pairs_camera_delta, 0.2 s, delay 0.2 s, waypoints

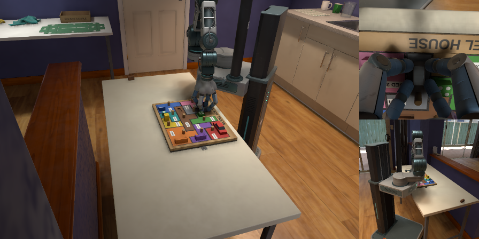R 126 -67 1341, -3 83 56, -45 49 -75, 32, tips 0 -26 157, 26 0 157, 0 25 157, -27 0 157. Base. Camera 729, 3 -83 -56

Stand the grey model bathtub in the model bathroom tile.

position x=+0 y=-9 z=-5 rotation rx=+0.0 ry=+0.3 rz=+0.3 grip=+16 thumb thumb_x=+0 thumb_y=-8 thumb_z=+0 index index_x=+8 index_y=+0 index_z=+0 middle middle_x=+0 middle_y=+8 middle_z=+0 ring ring_x=-7 ring_y=+0 ring_z=+0 | base forward=+0 left=+0 turn_left=+0.0
